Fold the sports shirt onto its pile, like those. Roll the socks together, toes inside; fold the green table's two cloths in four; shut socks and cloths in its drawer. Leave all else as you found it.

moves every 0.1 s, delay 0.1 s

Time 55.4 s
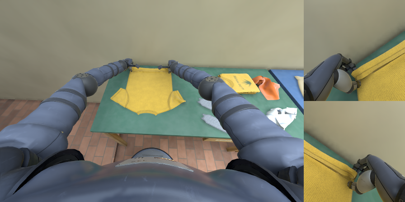C558 R538646421502595531505469595030t515524625i521569626m504569625r488569622l472570609e559576313 L457647425502595531495531405029t514476624i521433625m504432625r488433622l472432609e433577317 E503558

R506480490t500495500i500504500m500504500r500505500l500505500 L493481491t501504500i500494500m500495500r500494500l500494500
R505480490t500498500 L494480490i500497500r500497500
R505481490t500497500i500503500m500503500r500503500l500503500 L493480490t500503500i500496500m500496500r500496500l500496500
R505481489499500500500e523481499 L494481490499500500500i500498500
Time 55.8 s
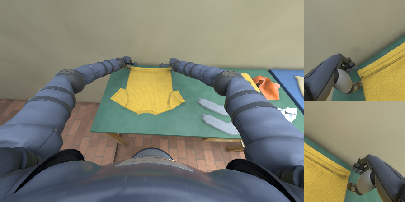C558 R540639417502595532505468595036t515521625i521573626m504572625r488573622l472575609e573569314 L454639422501595531495531405036t515479624i521427625m504428625r488427622l472425609e421571316 E503558

R503482481496500501500 L496482482496500500500r500499500
R500483472493500501500t500499500i500501500m500501500r500501500l500501500 L498483472494500500500t500501500
R498483468492500500500 L498483467493501500500
R498483467492500500500t500499500 L498483467492501500500t500501500e474479490
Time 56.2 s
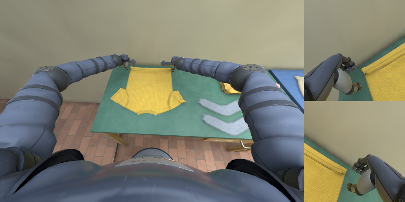C558 R541632409501596527506473596040t515520625i521574626m504574625r488575622l472577609e584561312 L453632414501596527495527404040t515480624i521425625m504425625r487425622l472423609e410565313 E503558

R498484467492500501500e521479494 L498484467491500501500e479479492
R498484468491499501500r500501500e519479494 L498485467491500501500t500501500i500499500m500499500r500499500l501499500e480483490
R498484468491499500500e516481494 L499485467491500500500e481485489
R498485469492500500500e515484494 L498485470492500500500e484485490
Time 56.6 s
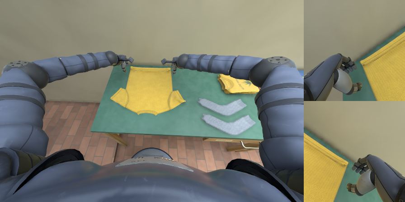C558 R540624395501599516505484599041t515519625i521575626m504575626r488575622l472577609e593553309 L452625400501599516495516401041t515481624i521425625m504425625r487425622l472423609e400557309 E503558

R498491480 L499491481
L500497493
R500501500
R501501502499500500500 L500501501499500500500
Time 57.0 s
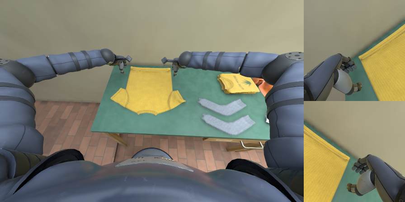C558 R539620386501600510505490599041t515519625i521575626m504575626r488576622l472577609e597549308 L451621391501600509495509401042t515482624i521425625m504424625r487424622l473422609e395553307 E503558

L500500500
hold
hold
hold
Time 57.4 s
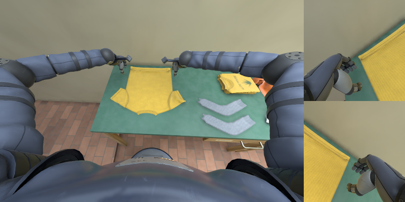C558 R540620386501600509506491599041t515519625i521575626m504575626r488576622l472577609e597549308 L451621391501600509495509400042t515482624i521425625m504424625r487424622l473422609e395553306 E503558

R495507486499498500500r500499500 L504507486499502500500i500501500m500501500r500501500
R490513471499496500500t500501500i500499500m500499500 L507513471499504500500t500499500m501500500l500501500
R488516464499495500500e510505494 L508515463499505500500t501494499i500503500m500501500
R488515465498495500500t500502500r500499500l500499500e508504495 L509514463498505500500t500499500i501500500r500501500l500502500
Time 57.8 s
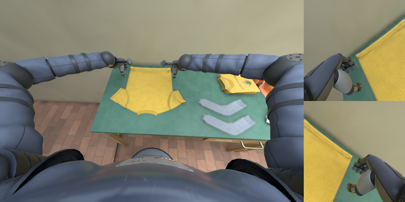C558 R538623380500600508503492600041t515519625i521575626m504575626r488575622l472577609e599550306 L453624385501600508492508401041t515482624i521425625m504425625r487425622l473422609e393554304 E503558

R489515466498495500500t500501500e506505496 L509516464498505501500t500495500i500502500m500502500
R489516467498496500500t500502500i500499500m500499500r500498500 L509517465498505501500t500502500i499500500m500499500r500501500
R489516466498496500500t500501500r500499500 L509516465498505500500t500496500i499503500m500501500r500501500
R488516465498495500500r500499500l501499500 L509515465498504500500t500501500i500501500r500502500l500501500e492505492
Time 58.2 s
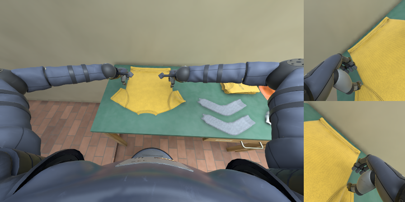C558 R533630366500600506496494600038t515520625i521574626m504574625r488574622l472576609e602553305 L457630370500600506485506401036t515478624i521427625m504426625r488425622l473424609e389557300 E503558

R488515465498495500500i500499500m500499500r500499500 L508515464498504500500m500502500r500501500e495505494
R489516466498495500500t500502500l500498500 L509516464498505500500t500501500m500499500r500501500l500501500e495505494
R489516466498495500500t500501500i500499500m500499500 L509516465498505500500m500502500e495508493
R490516467498496500500l500499500 L508516467498504500500
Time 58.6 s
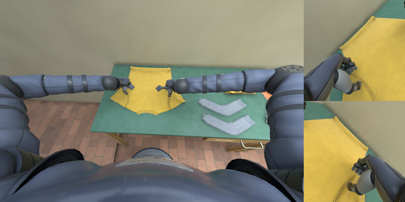C558 R528636351500600504489496599036t515521625i521572625m504573625r488573622l473575609e603557304 L460636355501600503478503402036t515478624i521428625m504427625r488427622l473425609e386560297 E503558

R493517475499497500500 L505517474499503500500m500502500
R497518484e497511500 L501518483
R499519488 L500518488
R499517490 L499518490
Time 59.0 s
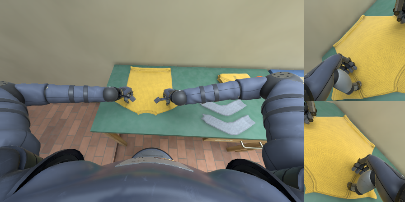C558 R525644340500600502484498599035t515522625i521572625m504572625r488573622l473574609e602562303 L463644344501600502474502403035t515478624i521428625m504428625r488427622l473425609e385565295 E503558

R499512493 L500513493
R500506498 L500507497
R500504500 L500503499
R500504499 L500503499
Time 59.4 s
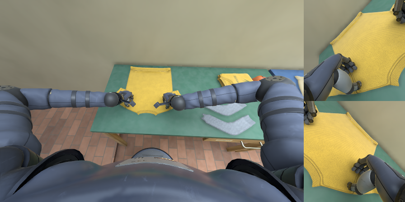C558 R525649337500600502484498599035t515522625i521572625m504572625r488573622l473574609e602566303 L463649340501600502474502403035t515478624i521428625m504428625r488427622l473425609e385568293 E503558

R500503494 L499503495t500501500
R500503489 L499503490
R499502486t501497500 L499503486e498500497
R500502485 L499502485t500503501
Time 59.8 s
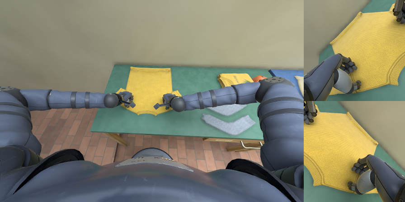C558 R524649335499600502484498599032t514525624i521572625m504572625r488573622l473574609e602567302 L462649339501600502474502404033t515476624i521428625m504428625r488427622l473425609e384568293 E503558

R500502485t501496500 L499502485t500504501i500501500
R500502486e501502499 L499503485
R499502486t500496501e499502500 L499503485t501504501
R499502486e498503500 L498503486t501505501
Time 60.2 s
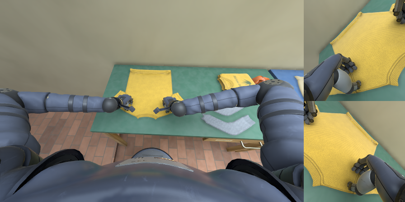C558 R524649329499600502484498599034t515523624i521572625m504572625r488573622l473574609e602568302 L462649333501600502474502404033t514476624i521428625m504428625r488427622l473425609e383569291 E503558

R500502485t500496501 L498503485
R500502485 L498503485t501505501
R500502485 L499503485t501505501
R500503486 L499503485t501505501
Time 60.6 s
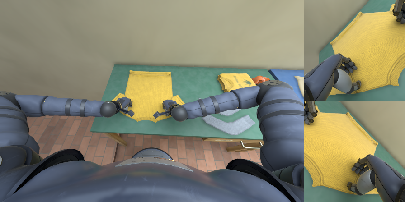C558 R524649324499600502484498599035t515522624i521572625m504572625r488573622l473574609e603569301 L462649327501600502474502403034t515477624i521428625m504428625r488427622l473425609e381569289 E503558

R500503486 L499503485t501505501
R500502485 L498503485t501505501
R500502485t501496501 L498503485
R500501487e498503500 L498502486
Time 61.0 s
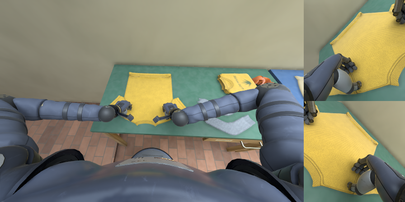C558 R523649318499600502484498599035t515522624i521572625m504572625r488573622l473574609e603572300 L462649322501600502474502404035t515478625i521428625m504428625r488427622l473425609e380570286 E503558

R500493492 L499494492
R500484499 L499485499e498490501
R500478504t500500499 L500478504t500500499
R501479504t499502499 L501479504t499497499
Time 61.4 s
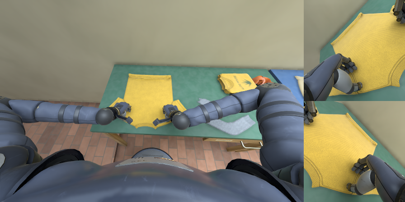C558 R523646315499600502484498599038t516519625i521572625m504572625r488573622l473574609e603570300 L461646318501600502474502403038t516482625i521429625m504428625r488427622l473425609e379569285 E503558

R500487502t499503499 L501486502
L500495501t499498500
hold
R500500500 Lt500499500
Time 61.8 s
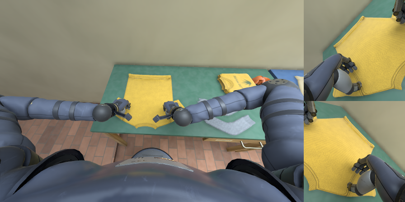C558 R523640316499600502484498599036t515521624i521572625m504572625r488573622l473574609e604567301 L461640319501600502474502403036t515479624i521429625m504428625r488427622l473425609e378566285 E503558

B501500500
B510500500
B525500500
B538500499
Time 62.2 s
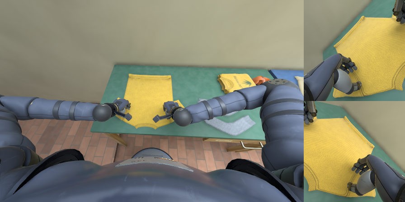C558 R523640316500600502484498599036t515521624i521572625m504572625r488573622l473574609e604567302 L461640320501600502474502403035t515479625i521429625m504428625r488427622l473425609e378566286 E503558

B543500498
B538500498
B525500498
hold
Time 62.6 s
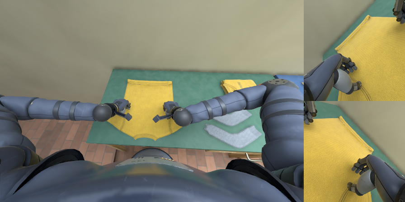C559 R523641315500600501484499599036t515522624i521572625m504572625r488573622l473574609e604567299 L461641319501600501474501403035t515479625i521429625m504428625r488427622l473425609e378566283 E503558

hold
hold
hold
hold
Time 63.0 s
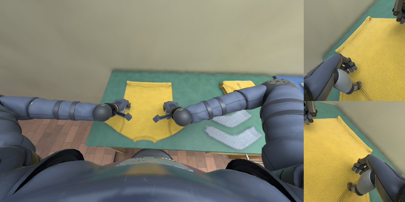C558 R523640316500600502484498599036t515522624i521572625m504572625r488573622l473574609e604567302 L461640320501600502474502403035t515479625i521429625m504428625r488427622l473425609e378566287 E503558

hold
hold
hold
hold
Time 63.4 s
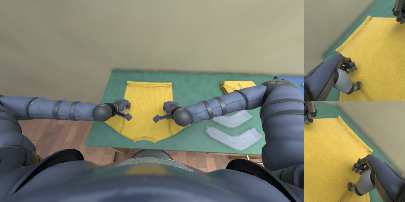C558 R523640316500600502484498599036t515522624i521572625m504572625r488573622l473574609e604567301 L461641319501600502474502403035t515479625i521429625m504428625r488427622l473425609e378566285 E503558

hold
R503500519501502500500t500502500i500499500m500499500r500498500l500499500 L499500519501498500500t500499500r500502500l500502500
R507500536502504500500t501504500i500497500r500497500l500497500 L498500536502496500500t501494499i500503500m500501500r500503500l500503500
R509500544502505500500t500502500m500497500e502491501 L498499545502495500500t500497500i500502500m500502500
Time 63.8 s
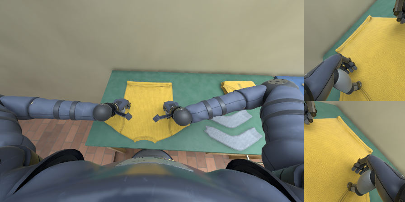C558 R524640319500600503485497599035t515522624i521572625m504572625r488572622l473574609e604567301 L461641322501600502475503403035t515478625i521429625m504428625r488428622l473425609e379566286 E503558

R508500544501505500500t500505499i500497499r500497500l500497500e499489504 L498500545501495500500t500493499i500504500r500503500l500503500
R507499544502505501500t500501500i500498500m500497500e497492504 L497499545502496499500t500499500i500502500m500503500
R507499543502505500500t500504499i500497499m500499499r500498500l500498500e497494504 L497499543502496499500t500494499i500504499m500502500r500502500l500503500
R508499543502504500500t500500501i500499501m500498500e495496504 L497499543503495500500t500501500i500501500m500503500
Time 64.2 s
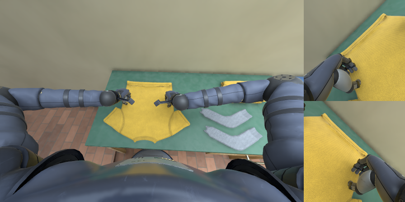C558 R527640337500600505493495600027t515526624i521568625m504569625r488569622l472571609e604563301 L460641341501600504482504402026t515473624i521432625m504430625r488431622l473429609e382565291 E503558

R508500543503504500500t500502500i500499500r500498500l500498500e494496505 L497499544503495500500t500496499i500503499m500501499r500502500l500502500
R508500544503505500500t501508498i500496499m500497499 L497500544502495500500t500501501i500501501m500502500
R508500543502505500500t500501500i500499500m500499500r500497500l500497500 L498499544502495500500t500495499i500502500m500501500r500503500l500502500e515497516
R507499543502505500500t500505499i500497499m500499499 L498499544502495500500t500501501m500502501
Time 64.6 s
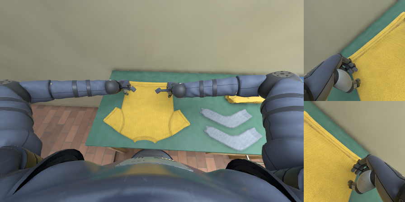C558 R530641356500600508499492600023t515529624i521566625m504567625r488567622l472569609e601562304 L459641360501600507489507401021t515470623i521435625m504433625r488433622l472431609e388565298 E503558

R507500540502505500500t499498502i500500501m500498501 L498500541502496500500t501492498i500505499m500502500
R505504527t500502500i500498500m500499500 L499504527502497499500t502483494i500510497m500505498
R503509512t501510498i500495499m500497500 L499508512t500498500i500501500m500501500
R500510504t500499500i500500501m500499500e495504502 L499511504501500500500t499507502i500496501
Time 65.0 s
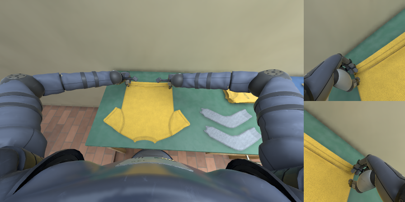C558 R533641372501600509505491599019t515531624i521564625m504565625r488565622l472567609e596563306 L458641376501600510495510401011t516463622i521440624m504436625r488435622l472433609e395565303 E503558

R500510503501500500500i500501501e495504502 L500511503
R500510505i500503501 L500511504
R500511504 L501510504
R500508503 L500508503
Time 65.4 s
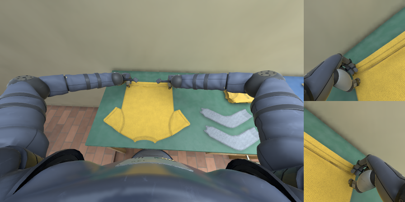C558 R533646374501600510505490599018t515531624i521564626m504564625r488565622l472567609e595565307 L458646379501599510494510401019t515470624i521436625m504436625r488435622l472433609e397568304 E503558

R500505501 L500505500
R500503499 L500503500
R500503499 L501503500
R500504500 L500503500
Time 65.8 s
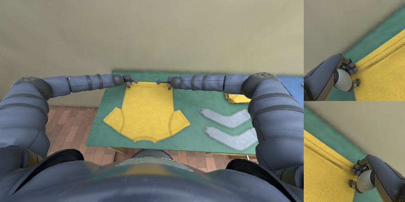C558 R533648375501600510505490599019t515530624i521564626m504564625r488565622l472567609e594566307 L458648379501599510495510401019t515470624i521436625m504436625r488435622l472433609e398569305 E503558

R500504500 L500503500
hold
R501503500 L500502500
Rt500499501
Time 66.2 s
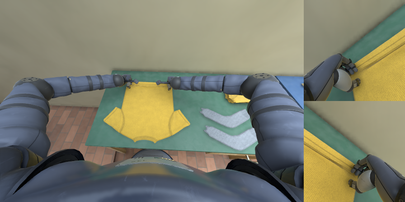C558 R533649375501599510505490599019t515530624i521564626m504564625r488565622l472567609e593567307 L458649380501599511494511401019t515470624i521436625m504436625r488435622l472433609e398570305 E503558

L500502500t500501501
Rt500495501i500504500m500504500r500504500l500504500 Lt500505501i500496500m500496500r500496500l500497500
R501503502t500494500 L500502502499500500500t500506501
R501503504499500500500t501493500i500504499 L500502504t500507500i500495500m500495500l500497500
R501503505498500500500t501490500i500506499m500505500r500504500l500504500 L500502505498500500500t501511500i500495500m500494500r500496500l500495500e504496504
R501503504t501491500i500504500m500504500 L500502504i500497500m500497500l500497500e505495505
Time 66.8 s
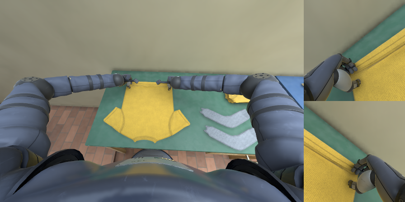C558 R533649376500600510505490599026t515527624i521568625m504567625r488568622l472570609e593567308 L458649380501600510494510401026t514473624i521432625m504432625r488432622l472430609e398570305 E503558

R501503504498500500500t500487500i500506500m500507500r500506500l500506500 L500502504498500501500t501513500i500495500m500495500r500494500l500494500e504496504
R500503504t500489500r500505500l500505500 L500502504t501511500i500496500r500495500
R500503504499500500500t500486500i500506500m500507500r500507500l500507500 L500502505499500500500t501514500i500493500m500493500r500493500l500493500
R500503504499500500500t500488500m500506500 L500502504499500500500m500495500
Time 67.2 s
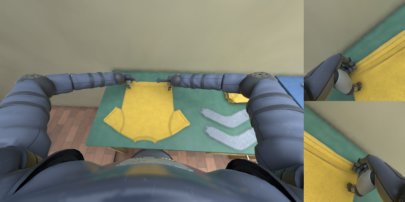C558 R534649378500600507505493600040t515518624i521574625m504573625r488574622l472576610e592567308 L458649382500600507494507400040t515482624i521427625m504427625r488426622l472424609e400568307 E503558

R500503503t500486500i500507501m500509501r500507500l500507500 L500502504499500500500t500513499i500493500m500492500r500493500l500493500
R500503503499500500500m500508500 L500502504499500500500
R501503503t501487499i500507500m500511500r500507500l501506500 L500502504t500511499i500493500m500493500r500493500l500494500
R501503504499500500500t501489500i500506500m500511500r500505500l500505500 L500502504t500510499i500493500m500494500r500493500l500494499
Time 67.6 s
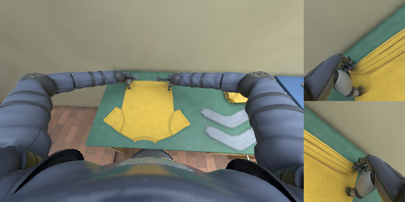C558 R533649380500600506505494600058t515508624i521581626m504581625r488581622l472584610e591566309 L458649384500600506494506400059t515494623i521420625m504419625r488419622l472417610e401568308 E503558

R500503503t501489499i500507500m500509500r500507500l501505499 L500501504499500500500t500509500i500493500m500494500r500493500l501496500
R500502503t500490499i500508500r500508500l500506498 L500501504t500509500i500493500m500493500r500494500l501497499
R500502503t500492499l500505498 L500501505i500495500m500494500r500495500l501497499
R500502504499500500500t500492499i500507499m500504500r500507500l499507497 L500501504t500505500i500495500m500494500r500495500l500494498
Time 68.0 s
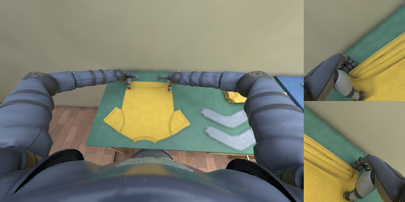C558 R534649381500600505505495600080t516496623i521589626m504592625r488589622l473589609e590566309 L458649385500600504494504400077t515504623i521411625m504412625r487411622l473410609e403568309 E503558

R500501504t500495500i500505500l499507497 L501501504500500500500t500504500i500495500m500495500r500495500
R501501504t500496500i500506500m500505500r500506500l499507497 L500501504t500504500i500494500m500495500r500494500
R501501504i500504500m500504500r500505500l499507497e497497502 L500500504t500504500i500494500m500495500r500494500l499493497
R501501504t499498500i500504500m500505500r500505500l500507497 L500500504500500500500i500495500m500495500r500495500l499494497
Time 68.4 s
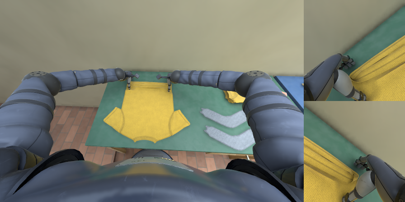C558 R534650383500600504505496600093t516488623i521597625m504596625r487596622l473594607e588567310 L458650387500600504494504400090t515510623i521405625m504405625r487404622l473406607e404568310 E503558

R500500504t499499499i500505500m500505500r500505500l500506497 L501501504t500503499i500496500m500494500r500494500l499493497
R500500504500500500500m500504500l500505497 L500501505i500496500m500495500l500495497
R500501505t499499499i500505499m500505500r500505500l499505497 L500500505t500503498i500495499m500494500r500494500l500494497
R500501505t501500500 L500500504500500500500t500501499l500495497
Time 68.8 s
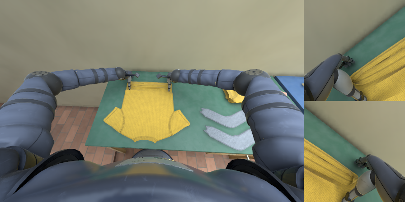C558 R534650384500600503506497600096t515485622i521603625m504602625r487603622l472601604e587566310 L459650389500600504494504400096t515514622i521398625m504398625r487397622l472400605e405568310 E503558

Rt503500500l499504498
R500499501t503502501 L500499501t500498501
R501495501501500500500t503502501 L501495501501500500500t500497502
R501491501503500500500t502503501 L501491502503500500500
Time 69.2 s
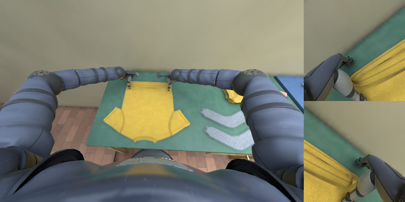C558 R534650386500600503505497600096t517484621i521605624m504606625r487606622l472603603e586566310 L458650390500600503494503400096t515515621i521394624m504394625r487393622l473398603e406568311 E503558

R500489501504500500500t501502501 L500489502504500500500
R499489501504500500500t499503501i500498500m500498500r500498500l500499501 L500489501504500500500t500497501i500502501m500502500r500502500l499499500
R500487498t499502501 L499487498
R500486495t497504502i500497501m500496500r500497500l500497501 L499485495t500496501i500503501m500504500r500504500l499501500
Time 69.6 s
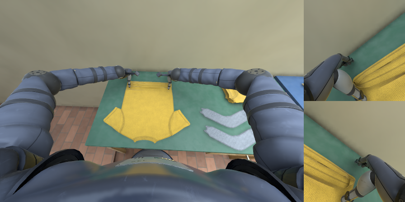C558 R534646386500600508505492600096t518488623i521605625m504605625r487606622l472604602e588565310 L459646391500600508494508401096t515512623i521395624m504394625r487393622l473398603e404567310 E503558

R500484493t499503501r500497500l500498501 L500484493t500494502i500503501m500504500e493490498
R500484492t498505501i500500499m500496500 L500485492t500495501i500504500m500504500r500503500e493489498
R500484493t499506501i500502499m500499500r500497500l500498501 L500485492t500494501i500502500m500501500r500503500l500501501e493490498
R500486494t499512503i500498501m500498501 L500486493t500488502i500505501m500502500
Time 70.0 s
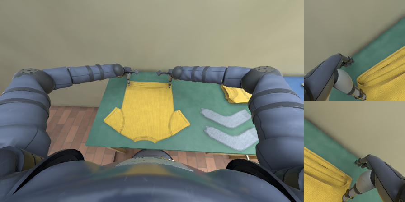C558 R534639384500600509505491599094t516491624i521600626m504601625r487602622l472601604e592561309 L458639388500600509494509401093t515507625i521399626m504399625r487398622l472399604e401563309 E503558

R499491496t500501500i500503499m500499500 L499491496t500498500i500501500
Rt500505501i500501499m500497500 Lt500503499
Rt500511501i500496501m500494500 Li500499499
Rt500498500i500501500m500499500
